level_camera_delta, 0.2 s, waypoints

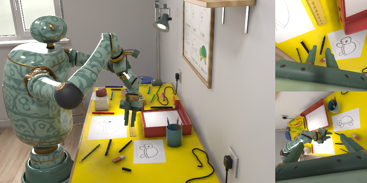R -56 389 1256, 31 82 49, 4 50 -86, 110. L -72 675 1362, -14 95 -27, 85 -3 -53, 27. Base. Camera 769, -2 35 94, 100 4 0

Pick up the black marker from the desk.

R500500500 L501520477498494505500 B500500500
